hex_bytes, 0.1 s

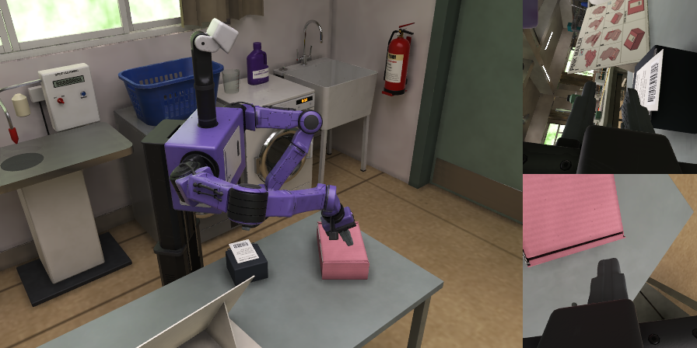R 258 913 1184, 43 89 15, 90 -43 -5, 0. L -80 956 1355, -33 0 -95, 0 100 0, 30. Base. Camera 1889, -1 49 87, 100 3 0

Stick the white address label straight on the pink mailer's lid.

800800800800800800FF2808894814800811801AE4800800800
